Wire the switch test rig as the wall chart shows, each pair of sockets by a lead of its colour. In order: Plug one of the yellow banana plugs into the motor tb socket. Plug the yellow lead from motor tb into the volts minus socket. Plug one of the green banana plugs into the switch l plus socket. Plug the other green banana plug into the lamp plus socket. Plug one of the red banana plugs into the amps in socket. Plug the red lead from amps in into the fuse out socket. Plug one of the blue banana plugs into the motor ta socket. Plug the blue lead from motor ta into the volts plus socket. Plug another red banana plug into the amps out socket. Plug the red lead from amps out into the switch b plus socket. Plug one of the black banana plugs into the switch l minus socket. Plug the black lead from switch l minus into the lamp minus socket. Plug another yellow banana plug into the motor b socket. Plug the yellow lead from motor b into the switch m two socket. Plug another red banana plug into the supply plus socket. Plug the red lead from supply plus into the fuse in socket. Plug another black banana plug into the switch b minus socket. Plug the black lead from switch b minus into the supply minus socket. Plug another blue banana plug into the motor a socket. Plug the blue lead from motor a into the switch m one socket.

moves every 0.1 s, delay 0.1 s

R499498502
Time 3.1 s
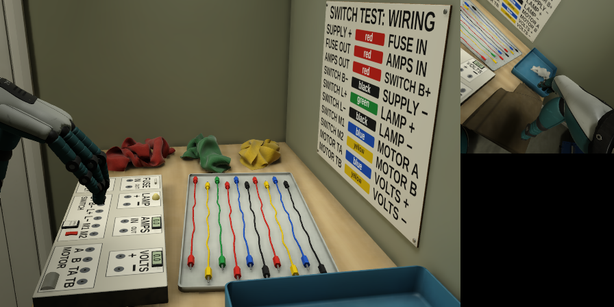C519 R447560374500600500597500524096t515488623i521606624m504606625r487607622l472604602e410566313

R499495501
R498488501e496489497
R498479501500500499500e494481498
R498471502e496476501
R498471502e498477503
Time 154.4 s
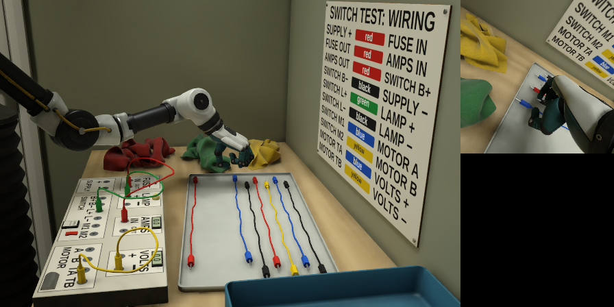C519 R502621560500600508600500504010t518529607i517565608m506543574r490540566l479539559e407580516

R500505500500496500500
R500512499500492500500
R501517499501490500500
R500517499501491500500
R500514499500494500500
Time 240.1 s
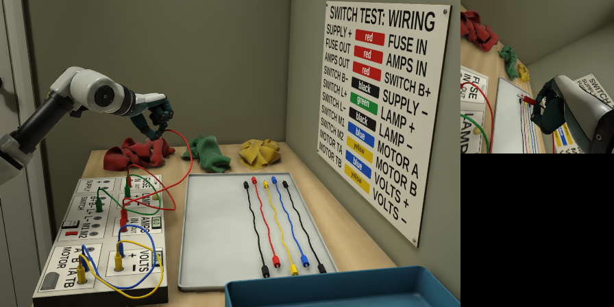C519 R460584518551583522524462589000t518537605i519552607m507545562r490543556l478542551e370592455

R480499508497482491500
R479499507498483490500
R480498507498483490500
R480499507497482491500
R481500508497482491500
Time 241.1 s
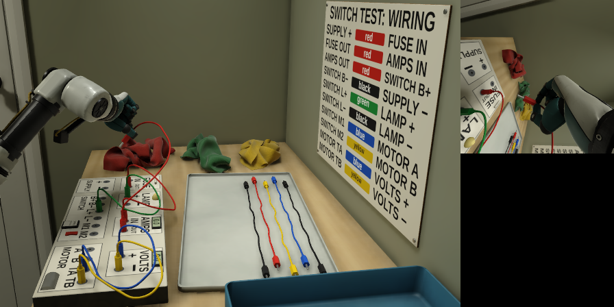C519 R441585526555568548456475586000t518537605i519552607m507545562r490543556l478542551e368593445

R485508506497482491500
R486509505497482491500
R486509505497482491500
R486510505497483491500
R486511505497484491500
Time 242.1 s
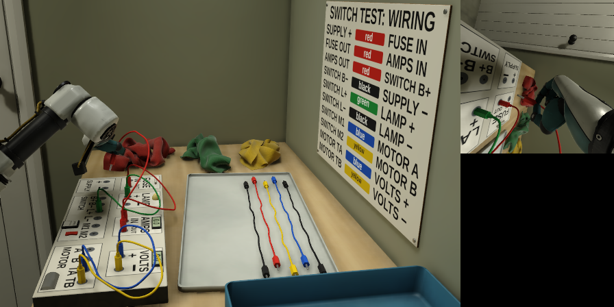C519 R429600529543559569416499554000t518537605i519552607m507545562r490543556l478542551e366594445

R497517495499500500500
R498508498
R499502500
hold
hold
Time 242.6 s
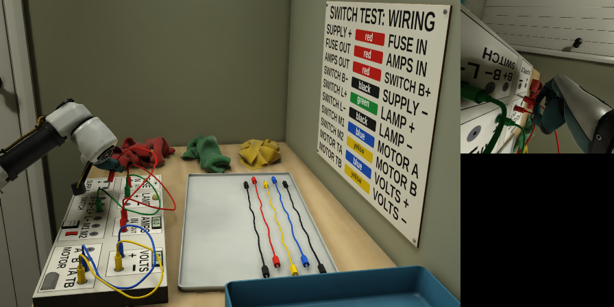C519 R428609527543559568415499553000t518537605i519552607m507545562r490543556l478542551e363595443

R497502496498501501500
R494507491496501501500
R493509490496500501500
R494508493497500501500
R496507497
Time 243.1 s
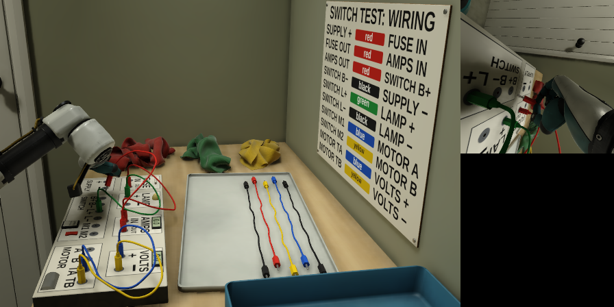C519 R427611524543562566416501554000t518537605i519552607m507545562r490543556l478542551e362595441

R498505500
R499504501
R499503501
R499501499
R498499498
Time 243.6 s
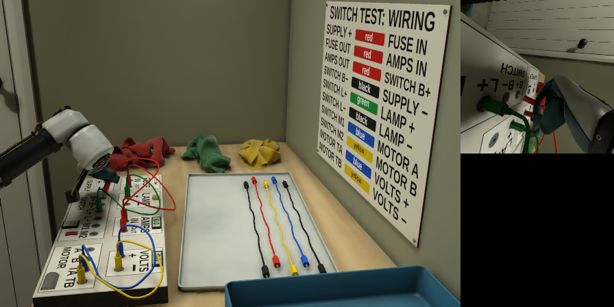C519 R426615523542563565416501554000t518537605i519552607m507545562r490543556l478542551e361595441

R497497496501500499500
R496495495503500499500
R496495494503500498500
R496496494503500498500
R496496494503500498500
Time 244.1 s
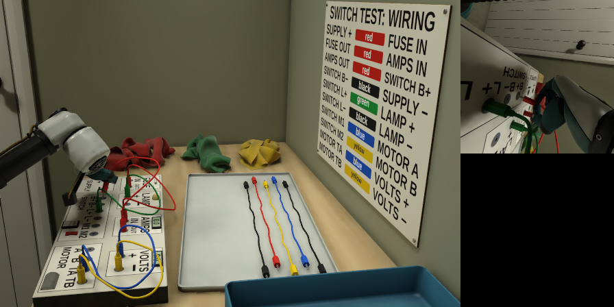C519 R425614521543561567416500554000t518537606i519552607m507545562r490543556l478542551e360594436

R496497493503500498500
R495497493503500498500
R495498493503500498500
R496498493503500498500
R496499494503500498500
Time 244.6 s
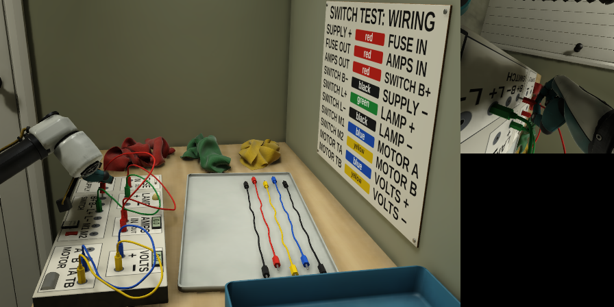C519 R424612517545556570416500554000t517537606i519552608m507545562r490543556l478542551e359593428

R497499496
hold
hold
hold
hold
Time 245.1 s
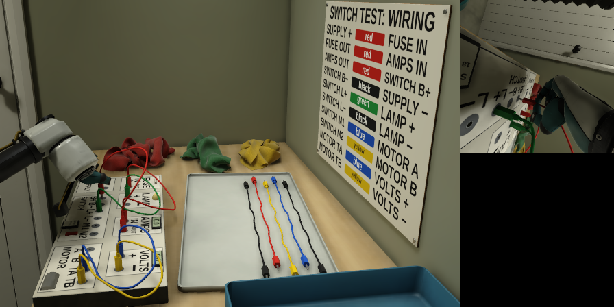C519 R423612516546553571416500554000t518537606i519552608m507545562r490543556l478542551e358591424

R500503500t502515492i503486491
R500506500t502516491i503486490
R501508500i503485490
R501509499
R501508499
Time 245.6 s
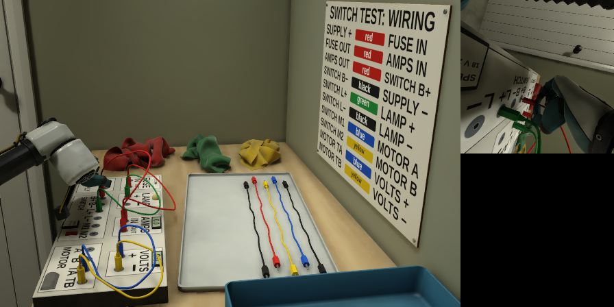C519 R423614516546552571416500554000t517537606i519552608m507545562r490543556l478542551e358592425

R501509499
R501510499
R501509499
hold
hold
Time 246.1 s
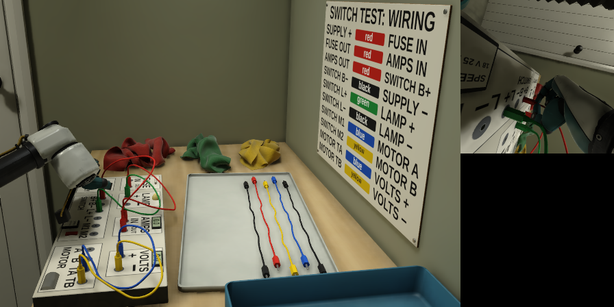C519 R423615516547552572416500554000t517537606i519553608m507545562r490543556l478542551e358592425

hold
R500502500500500500500t502514492i503487491m500500501
R500498500t501505498i501497496m500499505r500499502l501498502
R500497500t500495500i499508499m500499506r500498507l500499505
R499495499t500491501i499512499m499499506r500498506l500498505
R494491493500501499500t500489502i499512500
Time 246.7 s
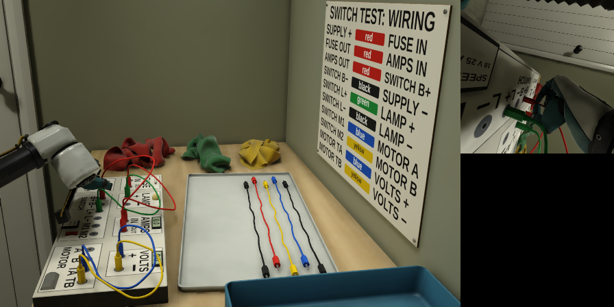C519 R424615515546552572416500554000t518536606i519557607m507544568r490541561l478540554e358592424

R489486486t500495500i499506500m500500502r500500502l500500502
R487478482m500500505r500500502l501500502
R488469482i500499500r500500502
R491459486m500500503r500500502l501500502
R495455491501502502500r500500502
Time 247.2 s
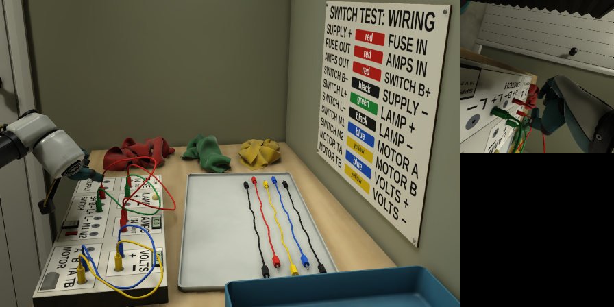C519 R419605508548552571417501555011t518529606i518566607m506543574r490540564l479539558e359584410

R503461497502506504500l500500501
R510472499502510507500
R516483501502514509500
R520488502503516510500
R522490502503517510500
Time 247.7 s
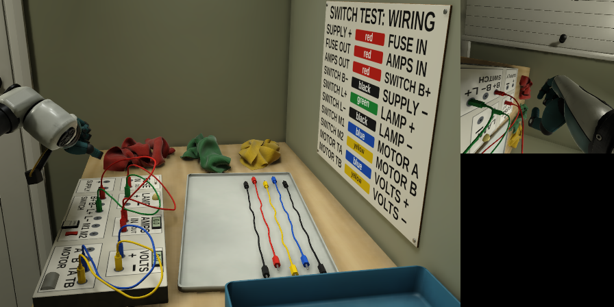C519 R423591505552556565427491567010t518529606i518565607m506543574r490540566l478539559e368568397

R522491501503517510500
R521491501503517510500
R522491501502517510500
R521490502502517510500
R521490502502517510500
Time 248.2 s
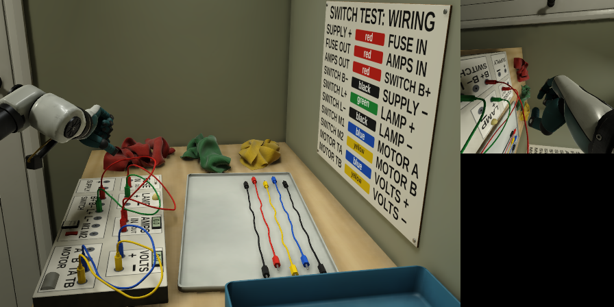C519 R435587505558563551452476584010t518529606i518565607m506543574r490540566l478539559e368573401

R521491501503517510500
R522491501503517510500
R521491501502517511500
R521490501502517511500
R521490501502517510500
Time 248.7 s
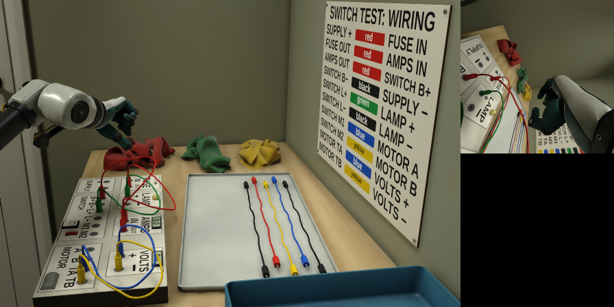C519 R446583504558573537483466593010t518529606i518565607m506543574r490540566l478539559e369581412

R521490501502517510500
R520491501502517510500
R519491501502516509500
R514493501502512507500
R508495501501508504500
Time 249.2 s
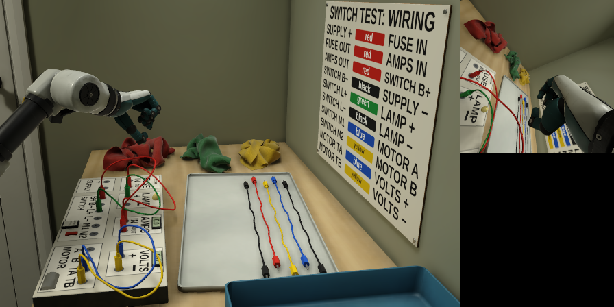C519 R456579504553581525516462591010t518529606i518565607m506543574r490540566l478539559e372587428

R503497500500504502500
hold
hold
R499498501
hold
B502502500
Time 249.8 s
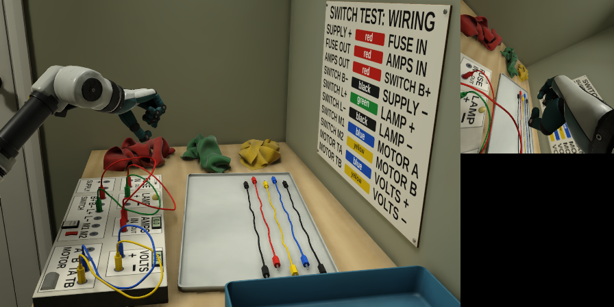C519 R458579504552583523521462590010t518529606i518565607m506543574r490540566l478539559e373588432

B510507500
B520514499
B529521499
B537527500
B542531500
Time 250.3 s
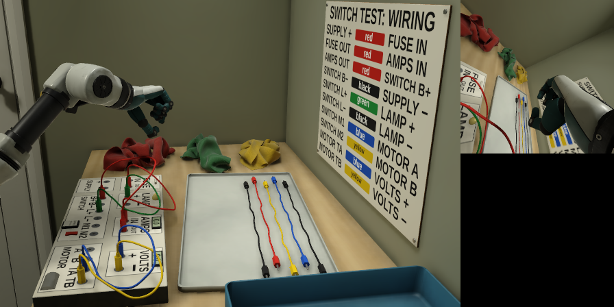C519 R462579514552582523521462590010t518529606i518565607m506543574r490540566l478539559e377588442

B544532499
B543531499
B539528499
B532523499
B524517499
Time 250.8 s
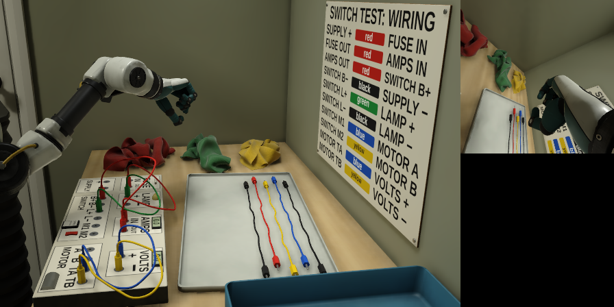C519 R473579541552583522522463590010t518529606i518565607m506543574r490540566l478539559e387588466

B515511500
hold
hold
hold
hold
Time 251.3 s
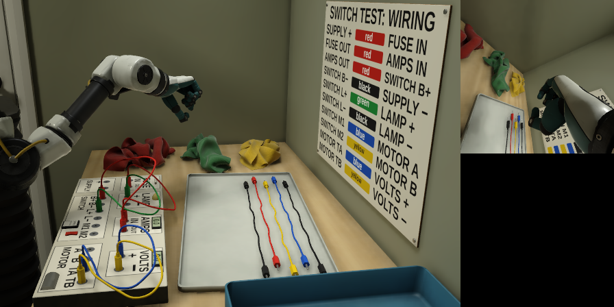C519 R474579546552582522522462590010t518529606i518565607m506543574r490540566l478539559e390587473

hold
hold
hold
hold
hold
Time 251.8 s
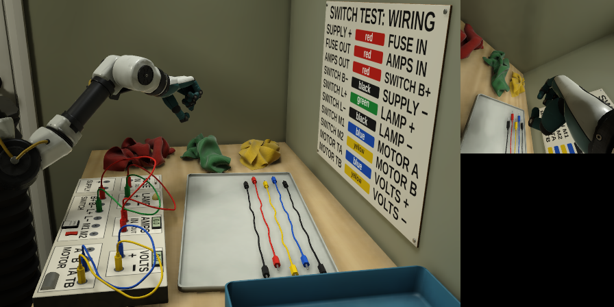C519 R475579546552583522522462590010t518529606i518565607m506543574r490540566l478539559e390588475

hold
hold
R503502501500503502500
R507507501501506504500
R512513501502511506500
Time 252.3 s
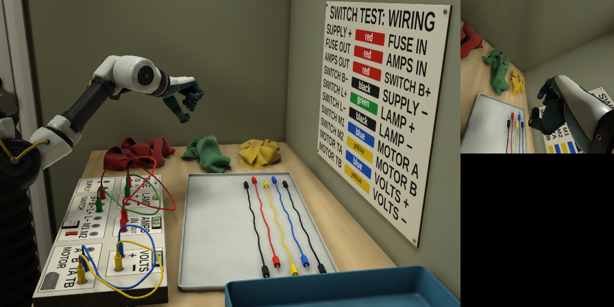C519 R476580546551583521525462589010t518529606i518565607m506543574r490540566l478539559e390588475

R516517500502514508500
R518519500502515510500
R519519500502516510500
R519519500502516510500
R519519500502516509500
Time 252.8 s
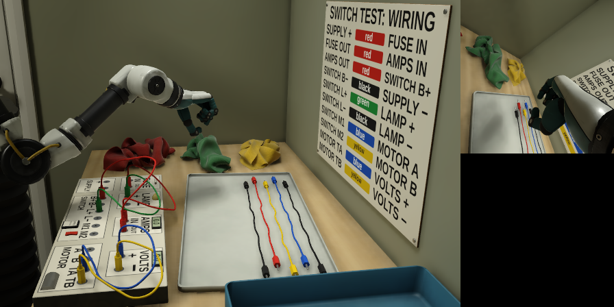C519 R484590546541590513551465579010t518529606i518565607m506543574r490540566l478539559e390590486

R519520500502516509500
R518519500503516509500
R518519500503516509500
R518519500502516509500
R518519500502516510500
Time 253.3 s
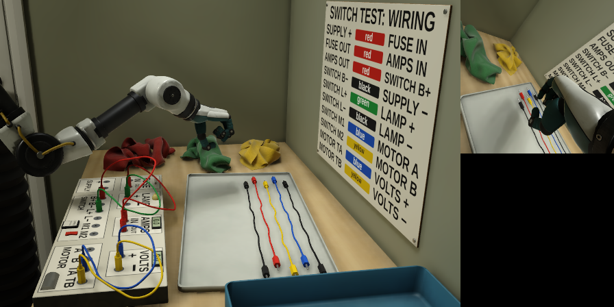C519 R494601545528596508575473560010t518529606i518565607m506543574r490540566l478539559e393589497

R519519500502516510500
R519519499502517510500
R519519500502516509500
R518519500502516509500
R518519500502516509500
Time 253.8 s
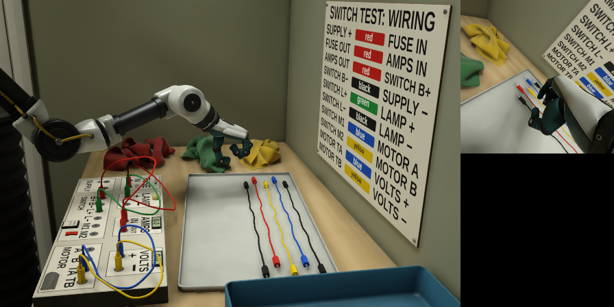C519 R503612545512599507592486535010t518529606i518565607m506543574r490540566l478539559e400584507

R518518500502516509500
R516516500502514508500
R511511500501510506500
R506506500501507504500
R502502500
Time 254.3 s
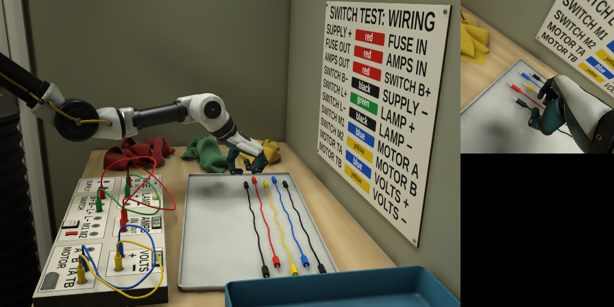C519 R511620545500600508599499513010t518529606i518565607m506543574r490540566l478539559e409574515

hold
hold
hold
R498505502500501499500
R497512504500502499500
R496517505500503500500
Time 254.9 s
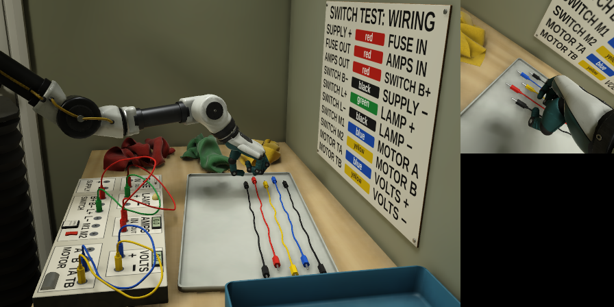C519 R512622545499600509599500511010t518529606i518565607m506543574r490540566l478539559e410572516

R497516504500503500500
R497514503
R497512501
R498507500
R499504500
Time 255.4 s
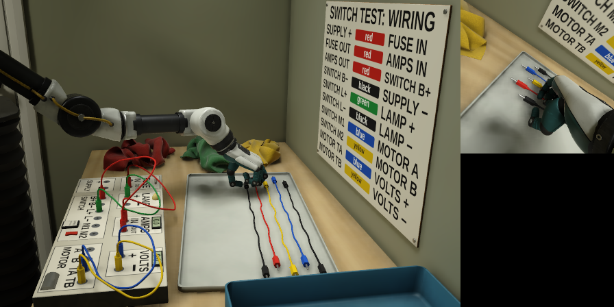C519 R511630547499600509600500507010t518529606i518565607m506543574r490540566l478539559e410572518

hold
hold
hold
Rt500505500i500496500
hold
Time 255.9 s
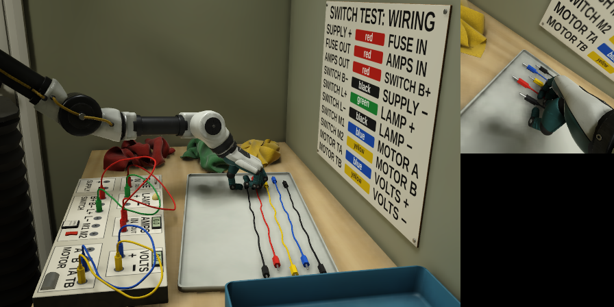C519 R511632547500600509600500507010t518529606i518565607m506543574r490540566l478539559e410572519

Ri500496500
Ri501496500
R498499500t500501500i501496500
Rt500497500i501496500
Ri500496500
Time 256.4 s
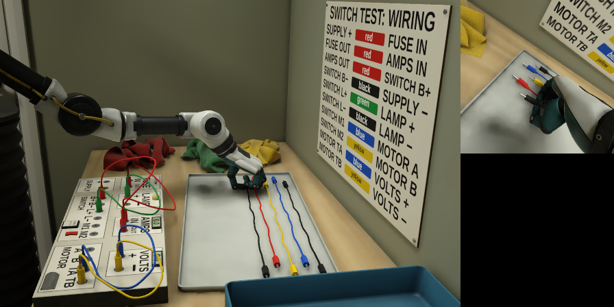C519 R511632547500600509600500507002t518534606i519559607m506543574r490540566l478539559e410572519

Rt500497500i500496500
Ri500496500
Ri500496500
Ri500496500
Ri501496500
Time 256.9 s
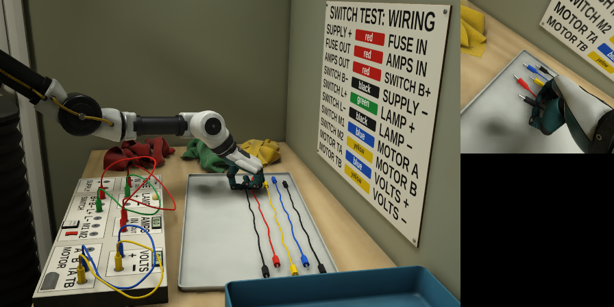C519 R511632547500600509600500507003t518531606i519554608m506543574r490540566l478539559e410572519

Ri501496499
Ri499500500
Rt500506498i500497498m500500499r500500499l500500499
Rt501509497i501494497m500500497r500500497l501500497
R499497500
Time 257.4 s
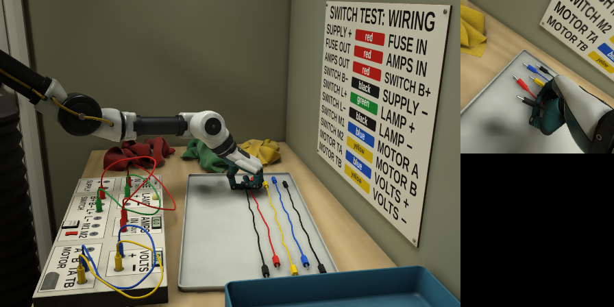C519 R511632547499600509600500507000t518533606i519550607m506543574r490540565l478539559e410572519

R499494500t501504498i501496498m500500497r500500497l501501497
R499492500t500503499i501496498m500500497r500500497l501500498
R499489500t500504499m500500497l500500498
R498485500m500500497r500501498l500501498
R498480501
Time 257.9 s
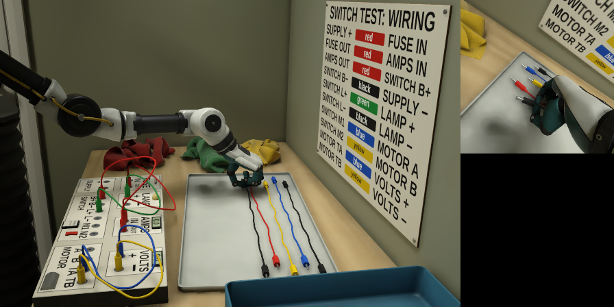C519 R511629547499600509600500507000t518535606i520550607m507544569r490540561l479540555e410572518

R498478501t500505498i500494497
R499480500t501505497m500501499r500501499
R499486500t501506497i502493496m500501499
Rt501507496m500501498r500501498l500500499
Rt501508496i502492495
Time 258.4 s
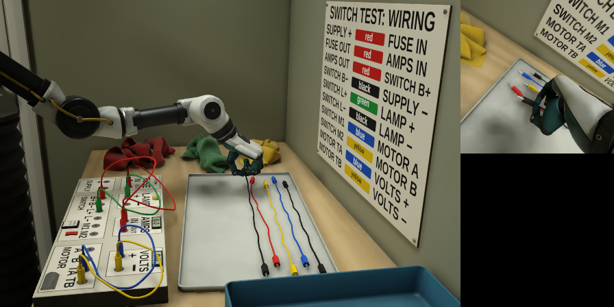C519 R511622547499600509600500507000t518535607i519550608m507544566r490542559l479541554e409573517

Rt501509496
Ri502491494m500500499r500501499l500501499
R498496500499500499500t501510495r500501498
R496486501497499499500i502490494m500500498l500501499
R493475502496498498500t501511494i502490493l500500499
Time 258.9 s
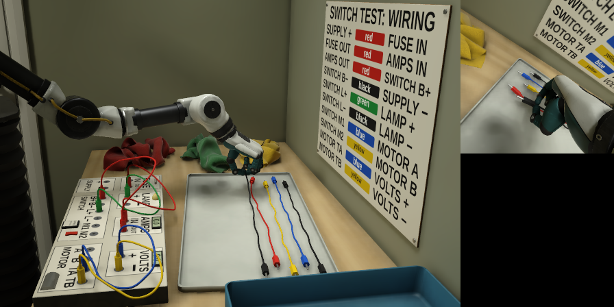C519 R510621547500600508600499507000t518535607i519550608m507545564r490543557l478542552e409573517

R490459502493496497500
R487449502490494496500t501512494
R486441503489493496500i502489492
R485441503489494496500t501513493i502488491
R485441503489494496500
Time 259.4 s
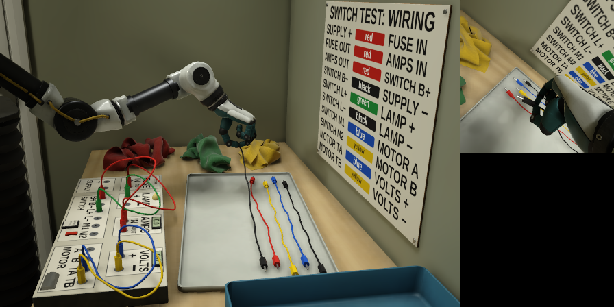C519 R506599547506600494599495516000t517535607i520549608m507545563r490543556l478542551e407575519

R486441503489494496500
R486440503489494496500
R486440503489494496500
R485441503489493497500
R485442503489493497500
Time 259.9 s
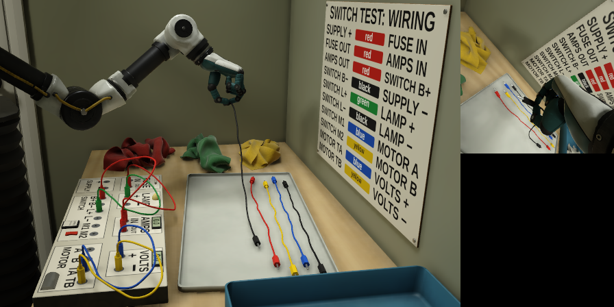C519 R499570548515596477596491528000t517535606i520549608m507545563r490543556l478542551e407570528

R485441504489494496500
R485442503489494496500
R485445501489494496500
R485451496489494496500
R485464486491495496500
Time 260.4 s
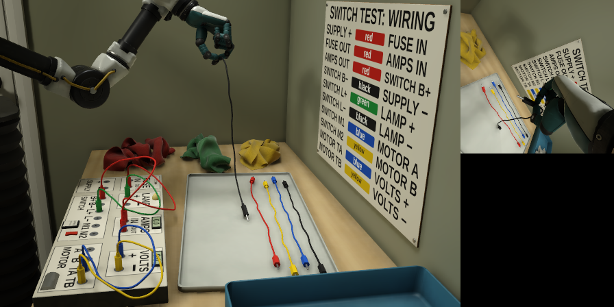C519 R493542548525589462591491540000t517535606i520549608m507545563r490543556l478542551e410559538

R485478475492496497500
R485494464493497498500
R485504456494497498500
R484510452495497498500
R484510452495497498500
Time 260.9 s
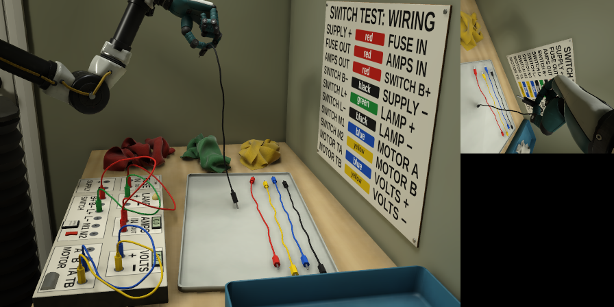C519 R486537532533582453588492547000t517535606i520549608m507545563r490543556l478542551e411562533

R484510453495497499500
R484510453495498499500
R486511453495498498500
R488513455495498498500
R492517459495497498500
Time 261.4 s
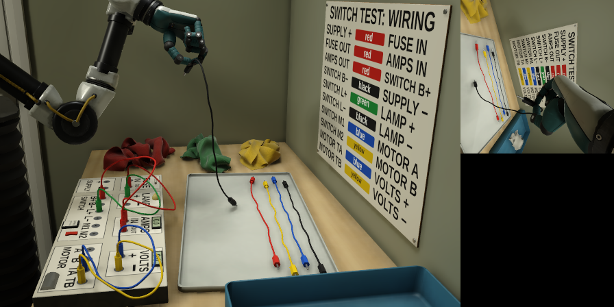C519 R480543507538577448585493552000t517535606i520549608m507545563r490543556l478542551e411574507

R498521465494497498500
R505527472494497498500
R511533478494496498500
R518539484494496498500
R523543487494496497500
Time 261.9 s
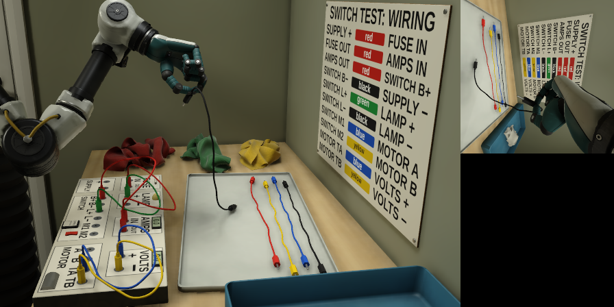C519 R482557491543570443582496557000t517535606i520549608m507545563r490543556l478542551e403577468

R526545490494497497500
R526545490494496497500
R525544490494496497500
R523542490494496497500
R518532493496497498500
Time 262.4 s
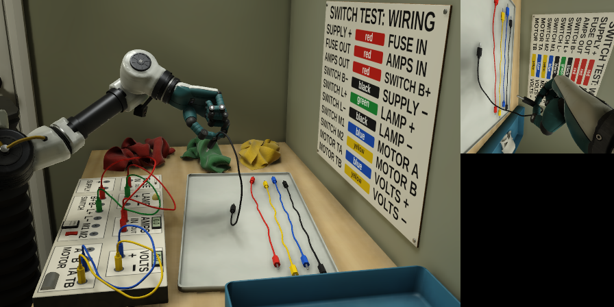C519 R496579485549562439579499562000t517535606i520549608m507545563r490543556l478542551e393580461

R512520496497498498500
R505508499
hold
hold
hold
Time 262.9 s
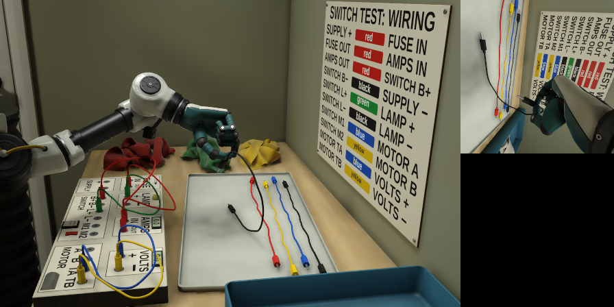C519 R500587484552559438577500564000t517535606i520549608m507545563r490543556l478542551e391582463

hold
B497501500
B488505500
B476510500
B464515500
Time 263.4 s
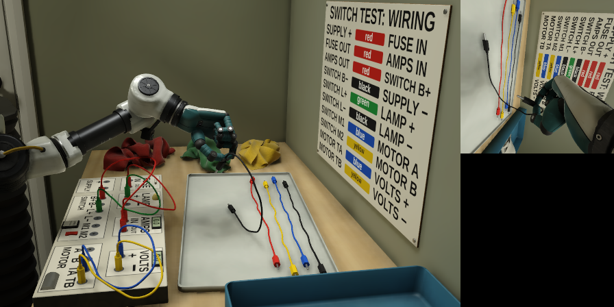C519 R498588483551559438577500564000t517535606i520549608m507545563r490543556l478542551e389582462

B454518501
B447521501
B443523500
B442523500
B444522501
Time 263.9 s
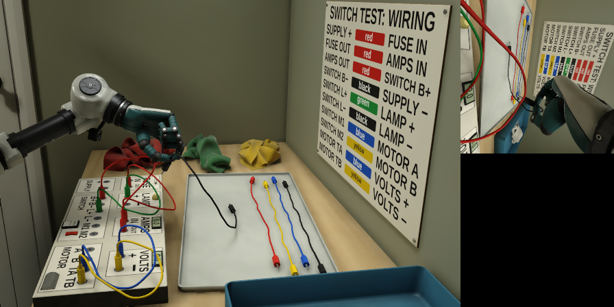C519 R468587478552559438577500564000t517535606i520549608m507545563r490543556l478542551e362582457

B448521501
B455519500
B463515500
B475510500
B487505500
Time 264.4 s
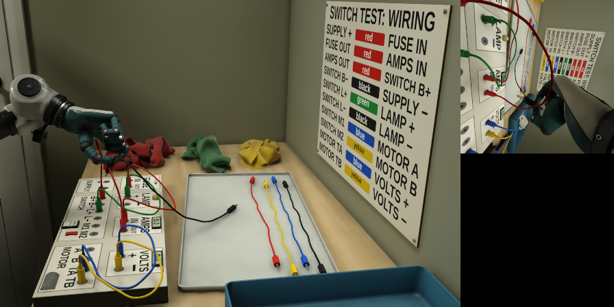C519 R441586473552558438577499564000t517535606i520549608m507545563r490543556l478542551e335582453

hold
hold
hold
hold
hold
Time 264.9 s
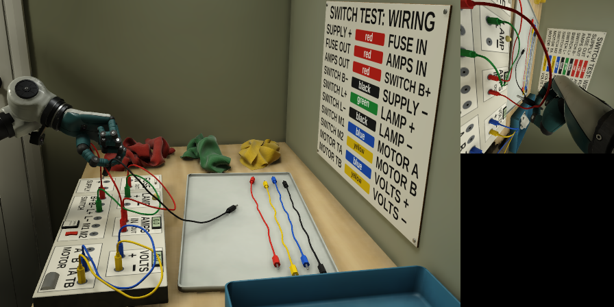C519 R441587473552559438577500564000t517535606i520549608m507545563r490543556l478542551e331582452

hold
hold
hold
R500511501
R499523502
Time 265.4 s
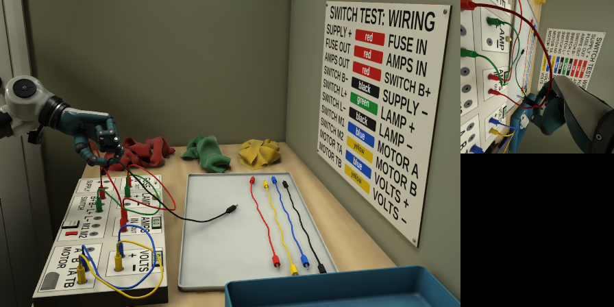C519 R440587473552559438577500564000t517535606i520549608m507545563r490543556l478542551e331582452

R496532503500501500500
R493533505
R492532506
R492528506
R494521504
